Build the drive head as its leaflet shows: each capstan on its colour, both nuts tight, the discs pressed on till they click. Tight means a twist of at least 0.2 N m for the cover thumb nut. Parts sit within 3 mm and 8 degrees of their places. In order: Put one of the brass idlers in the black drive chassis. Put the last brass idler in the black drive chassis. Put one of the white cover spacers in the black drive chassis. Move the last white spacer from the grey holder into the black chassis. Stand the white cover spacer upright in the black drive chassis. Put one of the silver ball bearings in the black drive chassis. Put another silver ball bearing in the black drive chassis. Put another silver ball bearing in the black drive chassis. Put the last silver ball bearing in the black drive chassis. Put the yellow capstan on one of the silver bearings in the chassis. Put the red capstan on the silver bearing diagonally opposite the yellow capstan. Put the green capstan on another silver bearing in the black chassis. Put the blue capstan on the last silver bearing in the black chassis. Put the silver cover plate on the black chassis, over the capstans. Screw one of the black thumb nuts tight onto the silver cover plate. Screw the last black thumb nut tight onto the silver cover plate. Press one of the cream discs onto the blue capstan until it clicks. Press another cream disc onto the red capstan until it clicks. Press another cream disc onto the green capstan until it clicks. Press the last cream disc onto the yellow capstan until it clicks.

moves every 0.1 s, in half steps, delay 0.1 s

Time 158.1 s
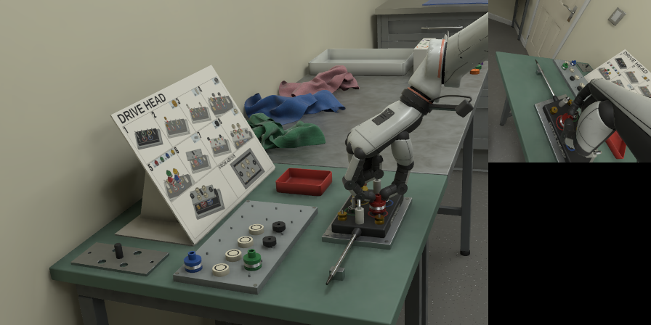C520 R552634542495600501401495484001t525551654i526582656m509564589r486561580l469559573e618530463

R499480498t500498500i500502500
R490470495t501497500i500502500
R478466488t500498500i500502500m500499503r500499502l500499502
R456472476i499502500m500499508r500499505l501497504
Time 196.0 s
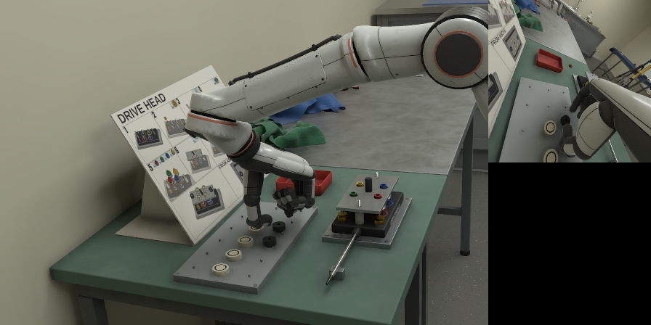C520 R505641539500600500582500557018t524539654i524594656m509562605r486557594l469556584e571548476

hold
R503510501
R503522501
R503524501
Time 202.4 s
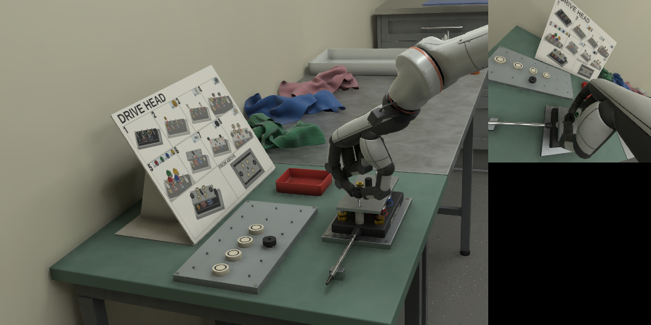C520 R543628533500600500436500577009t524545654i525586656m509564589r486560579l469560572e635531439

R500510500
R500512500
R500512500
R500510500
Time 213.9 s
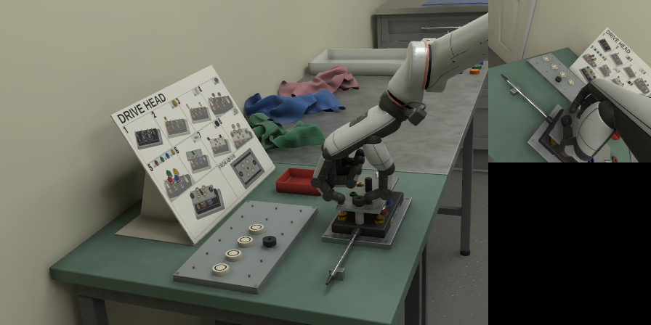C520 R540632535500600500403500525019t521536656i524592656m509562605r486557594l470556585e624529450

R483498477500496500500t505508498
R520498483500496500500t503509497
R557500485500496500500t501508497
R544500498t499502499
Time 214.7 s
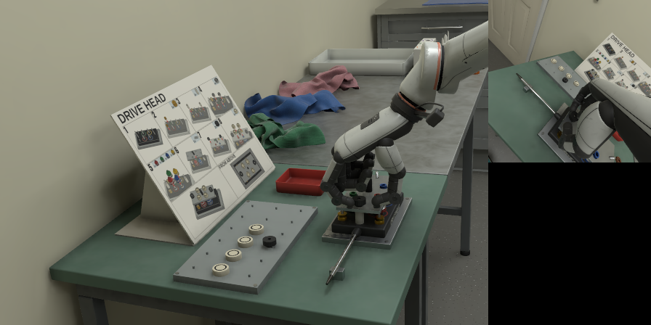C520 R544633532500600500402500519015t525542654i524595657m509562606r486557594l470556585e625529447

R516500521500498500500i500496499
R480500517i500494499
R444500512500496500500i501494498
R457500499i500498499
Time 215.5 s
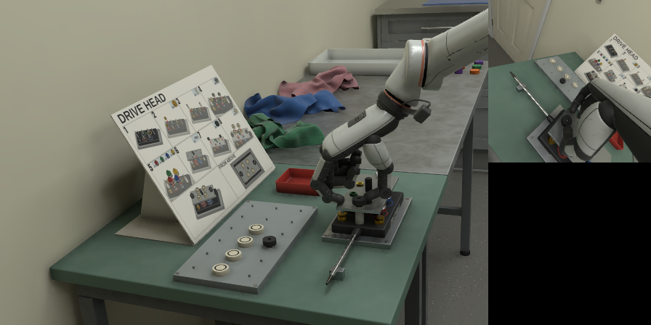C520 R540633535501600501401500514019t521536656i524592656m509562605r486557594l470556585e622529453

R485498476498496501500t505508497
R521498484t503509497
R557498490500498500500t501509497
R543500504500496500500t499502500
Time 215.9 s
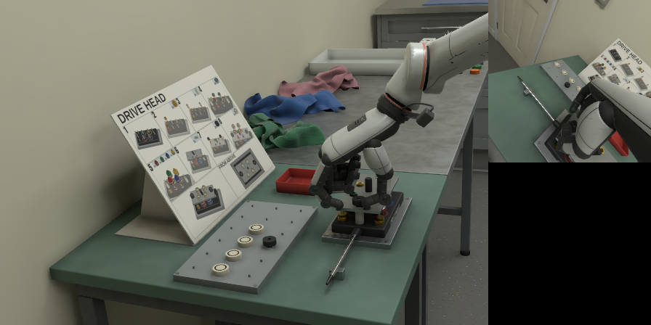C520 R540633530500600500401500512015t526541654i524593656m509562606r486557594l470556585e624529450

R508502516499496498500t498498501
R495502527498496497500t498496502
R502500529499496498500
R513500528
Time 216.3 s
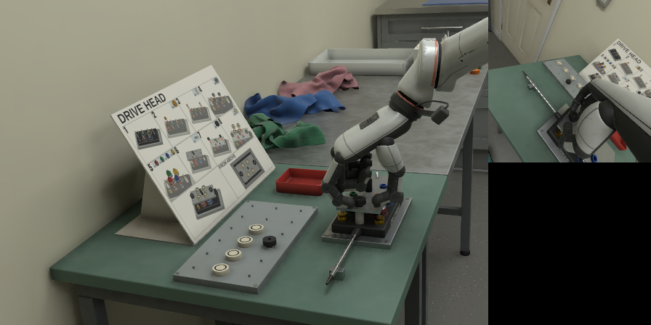C520 R544633532500600500400500509015t525542654i524595657m509562606r486557594l470556585e623529450

R514500522500498500500i500496499
R479500516502496499500i500494499
R443500507500496500500
R457500496500496500500
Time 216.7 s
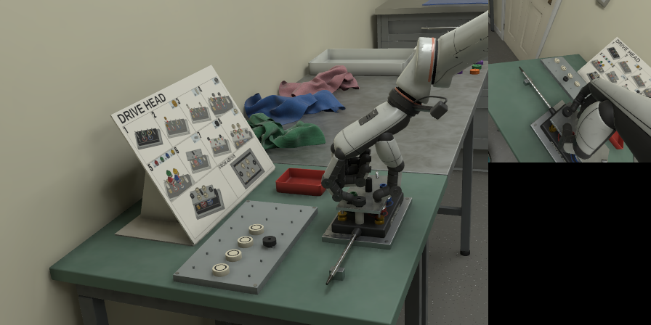C520 R544632537500600500400500506016t525540655i524593657m509562605r486557594l470556585e621529455

R494500483t500501499i500501500
R505498471501498502500t502504499
R500500467501498502500t504504499
R490500469500498500500t505506498
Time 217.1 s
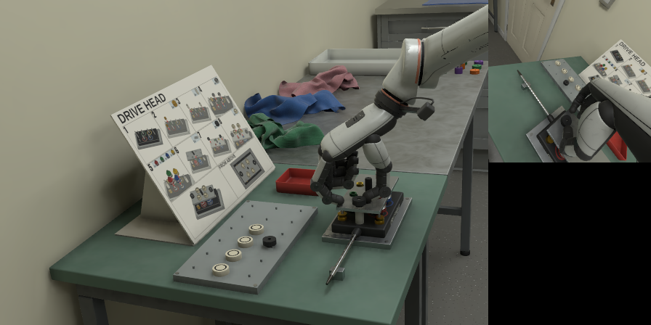C520 R540632535500600500400500503019t521536656i524592656m509562605r486557594l470556585e620529456

R488500474500496500500t505508498
R522498486t503510497
R557498497498496501500t501509498
R543498508t499502500
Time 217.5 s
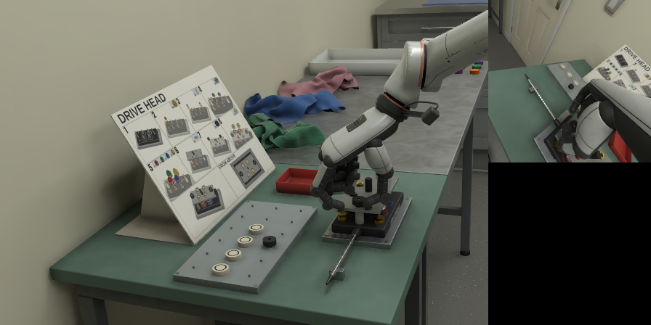C520 R540633530500600501400500501015t526541654i524593657m509562606r486557594l470556585e622529452

R508500516499496498500t498497501
R494502525t498496501
R499500532499498498500
R509500530500498500500
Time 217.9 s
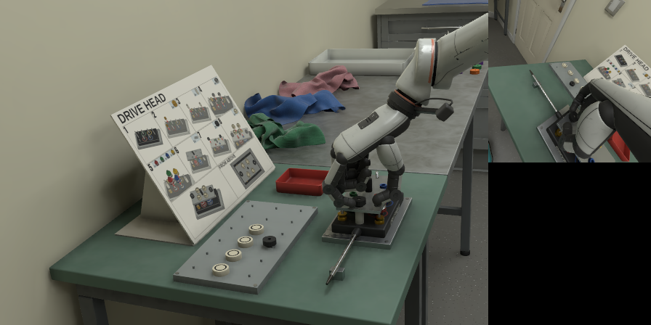C520 R544632532500600500400500498015t525542654i525595657m509562606r486557594l470556585e622529453

R512500523500496500500i500496499
R477500512
R443500503500498500500i501494498
R458500489500496500500i500498499
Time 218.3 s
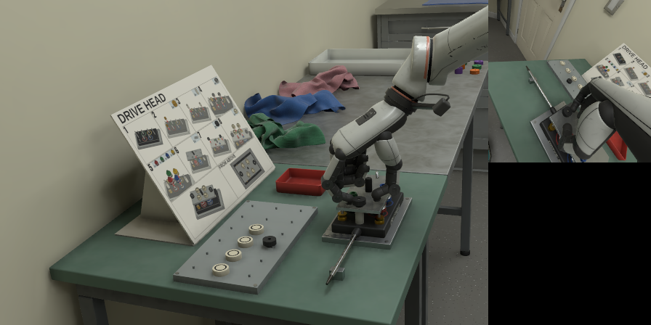C520 R543632537500600500400500495016t525540655i524593657m509562605r486557594l470556585e619529459

R495500482501496502500i500501500
R509500473501498502500t502504499
R505500466500498500500t504504499
R493498467500496500500t505505499
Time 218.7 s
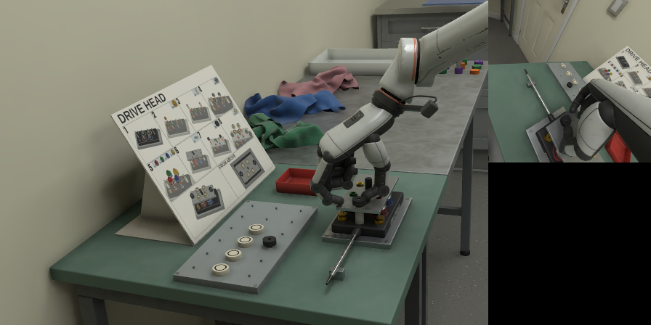C520 R539633535500600500400500492019t521537655i524593656m509562605r486557594l470556585e619529459

R487498472500496500500t505507498
R505500485498488501500t504509498
R523500499498478501500t502511497
R521500511500474500500
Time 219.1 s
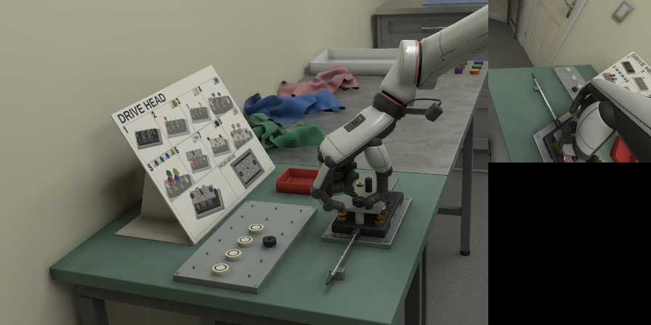C520 R539633529500600500401500487017t526539655i524593656m509562606r486557594l470556585e620529456

R509500514499472498500t499500500
R500502514499472498500t498497501
R495500515499474498500t497496501
R496500509499484498500t497497501
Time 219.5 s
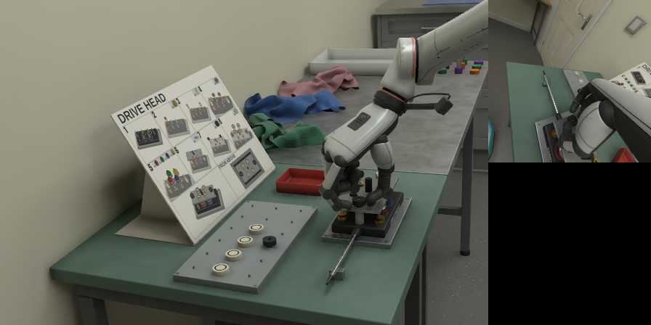C520 R542633532499600501406500467013t526543654i524593656m509562606r486557594l470556585e616530463

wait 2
R502498499
Rt501500499
hold
Rt501506500i501495500
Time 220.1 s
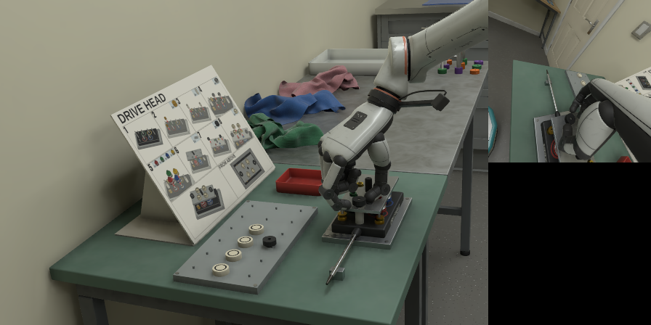C520 R541633533500600500408500460016t523540655i524593656m509562606r486557594l470556585e615530467

Rt500505500i500495500
Ri500495500
Rt500498500i500495500
Ri501495500
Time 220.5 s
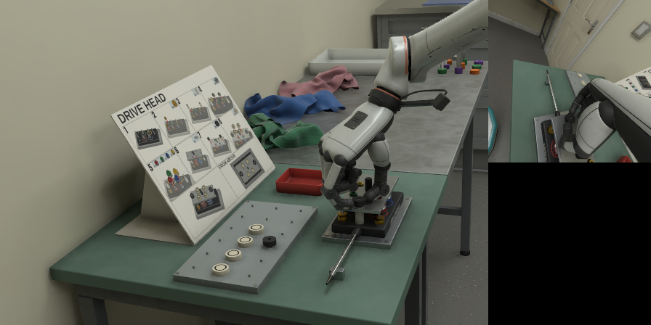C520 R541633533500600500408500460011t524543655i525587657m509562605r486557594l470556585e615530467

Ri501495500
R500500500t501508497i501494497m500500498r500500498l501500499
Rt501517494i502488493m500500495r500500496l501500496
Rt502523490i503482489r500500496
Rt502521491m500500495r500500496l501501496
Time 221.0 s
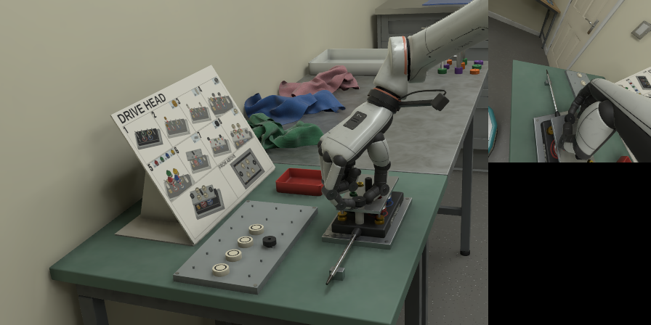C520 R541633533500600500408500460009t525543654i525584656m509562603r486557592l470556583e615530467

R500498500500506500500t502522491i504481490m500500495r500500496l501501496
R503496501500516500500r500501496
R503496501500526500500t502521491m500500496r500501496l500501497
R503496501501534502500m500500496r500501496l500501497
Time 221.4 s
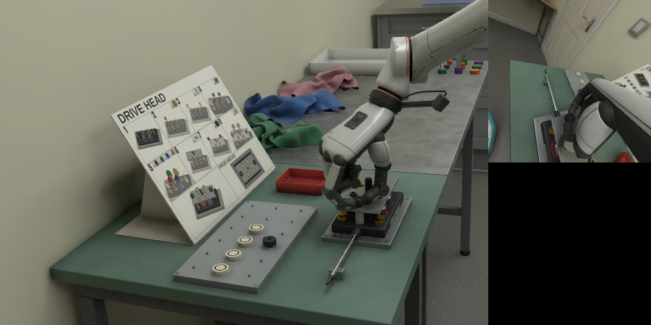C520 R542633533500600500406500466007t524545654i527585656m509562597r486557587l470557578e615530465

R503496501501536502500
R503496501503536501500m500500496r500501496l500501497
R501496502503536501500
R500496500503536501500t505520491m500501497r499501497l500501498
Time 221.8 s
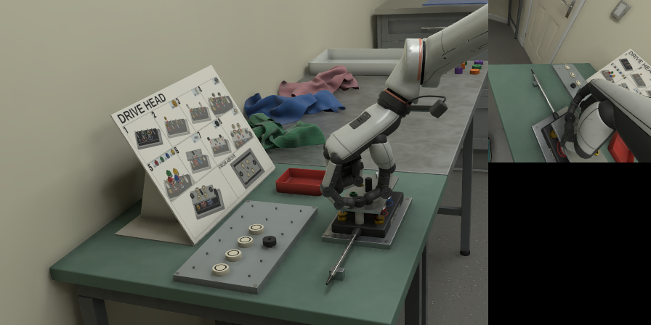C520 R542633533500600499401500488006t522545654i528585656m509562593r486558583l470558575e619529458

R502496499500536500500
R501496502500536500500t506520491m500502499r499502499
R501496502503536501500
R502496499503534501500
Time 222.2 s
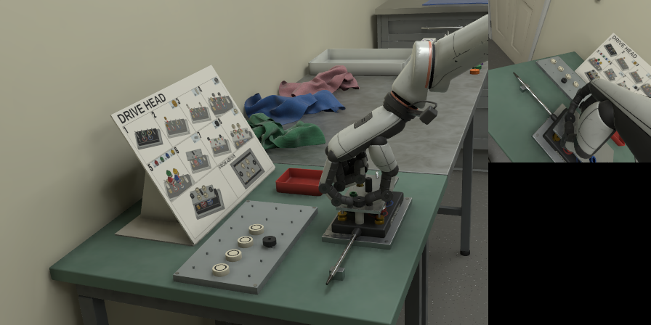C520 R542633534500600499402500519007t522545654i528584656m509563589r486559580l469559573e623529450

R502496499502532499500
R502496499502532499500
R502496499500530500500
R502496499500528500500
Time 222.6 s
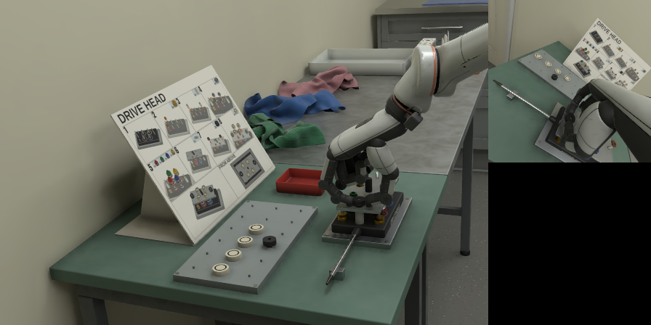C520 R542633534500600500410500543008t522545654i528584656m509564589r485560580l469559573e628530444

R501496502503528501500t507521491r500501499
R500496500503526501500
R500496500500524500500
R501496502500522500500
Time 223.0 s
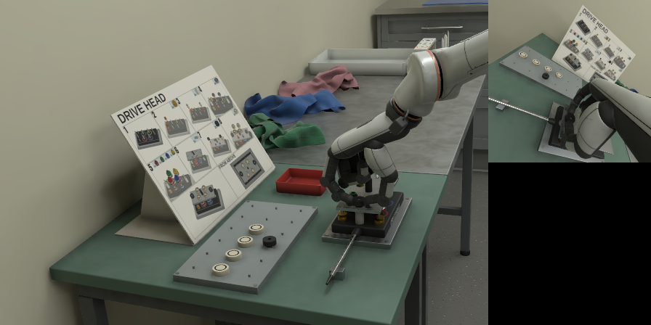C520 R542633533500600500421500561008t522545654i528584656m509564589r486561579l469559572e631530442

R501496502502524499500
R500496500502524499500t508521490
R500496500500520500500
R500496500500514500500
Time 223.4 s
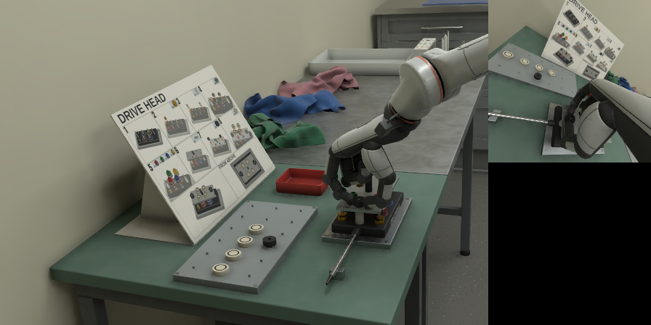C520 R543633533500600500432500573008t522545654i528584656m509564589r486561579l469559572e633531441

R500496500500510500500
R500496500500510500500
R500496500499510498500t509521490
R500496500499508498500
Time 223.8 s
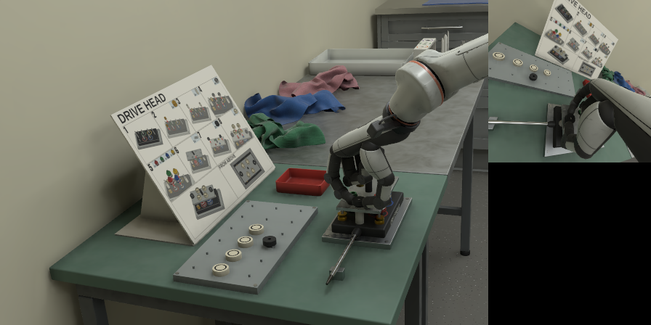C520 R543633533499600500438499579008t522545654i528584656m509564589r486561579l469559572e634531441

R500500500500498500500
hold
hold
Rt510521490i501481490
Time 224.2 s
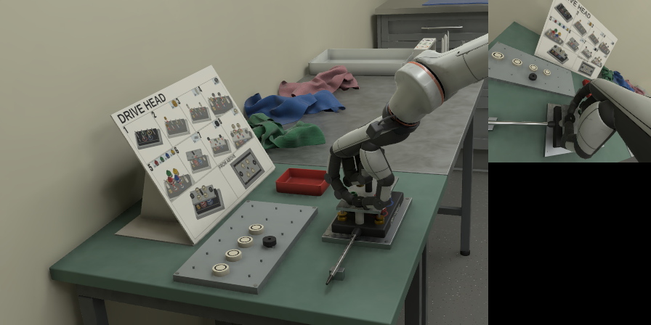C520 R543633533499600501438499578008t522545654i528584656m509564589r486561579l469559572e634531441

hold
R500498500500510500500
R502496499497524499500i504482491
R502494499497534499500
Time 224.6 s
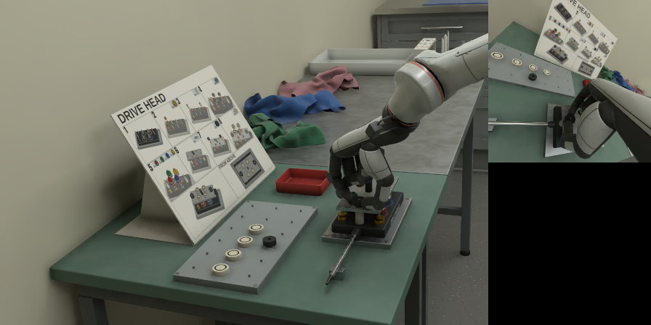C520 R543633533499600500440499580008t524545654i525584656m509564589r486561579l469559572e634531441

R502494499500538500500
R500496500502532499500i501481489
R501496502t502519492i501480489
hold
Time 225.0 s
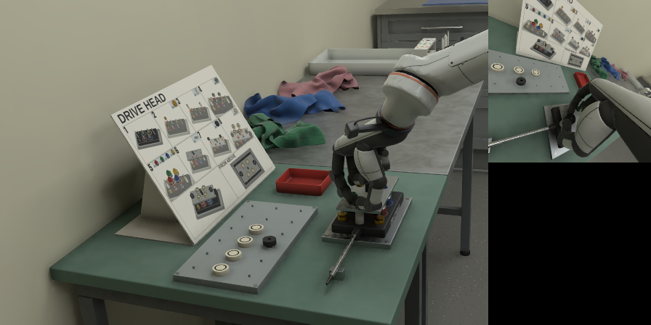C520 R542633533499600500460500592006t529547654i527584657m509564589r486561579l469559572e634531443

R508496502t498515493i503483490
Rt497517492i502481489
Rt498509496i501490495
R510496501t501500500i501500500
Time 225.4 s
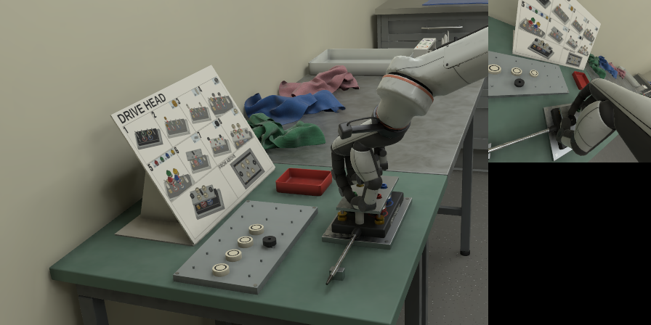C520 R542633533500600500462500592002t533550653i526582656m509564589r486561579l469559572e634531443

R510494501t500499500i501501500
Rt500498499i501501499
R508498502498494501500t499498499i501501499
R511504503497478499500t499498500i501501499
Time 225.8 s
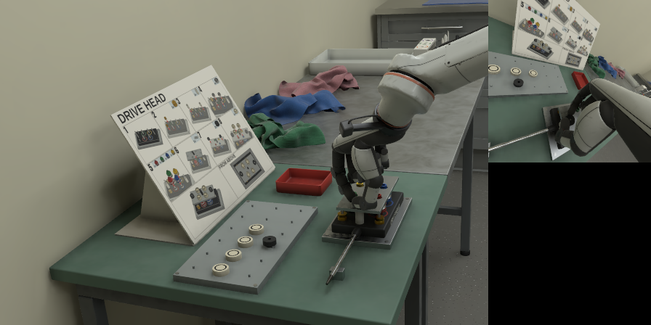C520 R542632533500600500462500592006t535547654i526585657m509564589r486561579l469559572e634531443

R513504501499468498500t494493501i499508499m500499506r500498505l501498503
R508504502500466500500t491491501i498509499m500499508l501496505
R504502502498464501500t490492501i498508500m500500508r500496506l501497508
R501500502498464501500t495499500i499501500m499500508r500499507l500499504
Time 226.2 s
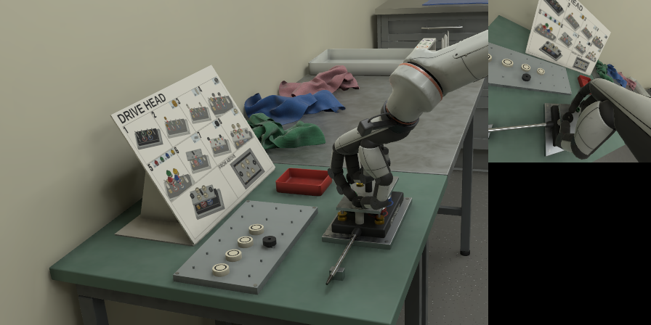C520 R544632534501600500444500583016t529540654i526592656m509563594r486559583l469557575e634531441

R500500500498466501500t498502500m499499507r500499506l500500503
R500500500500466500500t500503500m500499506r500500506l501500502
R500500500498466501500r500500503l501499503
R500502500498466501500r500500503l501500502
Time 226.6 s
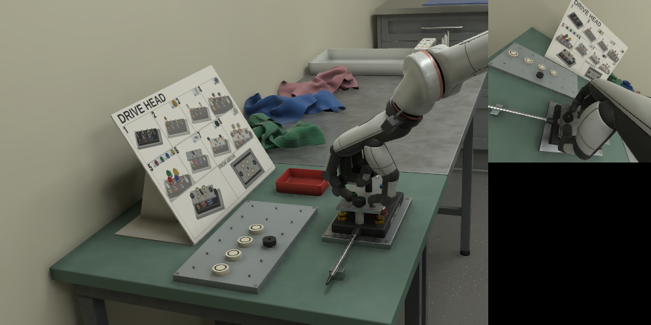C520 R544632534501600500424501565017t524539655i525594656m509562604r486557591l469556581e632531441

R500500500499466503500i499499501m500500501l500500503
R500500500498466501500
R500500500498466501500
R498500501498466501500
